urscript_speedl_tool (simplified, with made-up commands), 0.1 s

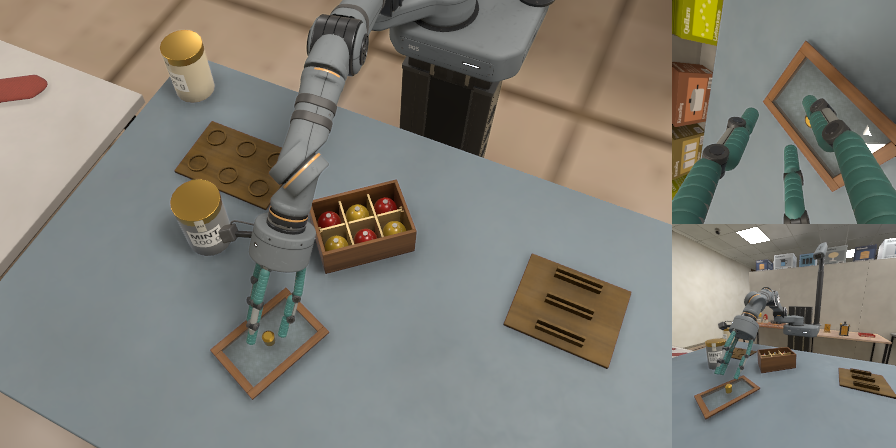R -178 1050 427, -27 79 -55, -60 31 74, 57. Base. Camera 1142, -4 86 51, 100 5 0

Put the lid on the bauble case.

speedl(in_tool([-0.069, 0.038, 0.087, 0.02, 0.08, -0.02]), a=5)
rq_move(167)
set_base([0.000, 0.000, 0.00])
